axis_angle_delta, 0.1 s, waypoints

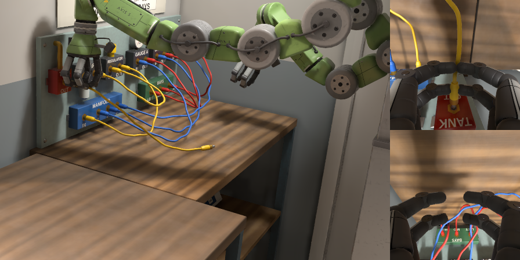R 431 -200 139, 31 0 -95, 0 100 0, 23, tips 19 -19 131, 18 19 131, -18 19 130, -18 -19 131. L 680 336 179, -4 10 -99, -2 99 10, 0, tips 18 9 130, 18 -6 129, -18 -12 129, -18 11 128. Base. Camera -221 1525 589, 40 -86 -32, -89 -45 9

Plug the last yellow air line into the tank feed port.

right position: -0.1 0.0 0.0; rotation: -0.59 0.78 -0.22 0.6; gripper: 2.3; thumb: 0.0 -0.1 0.0; index: 0.0 0.1 0.0; middle: 0.0 0.0 0.0; ring: 0.0 0.0 0.0
left position: 0.4 0.0 0.1; rotation: 0.37 -0.88 -0.31 0.3; thumb: 0.0 -1.9 -1.5; index: 0.0 2.7 -2.3; middle: 0.0 2.6 -1.9; ring: 0.0 -2.7 -2.0
base: 0.0 0.0 0.0
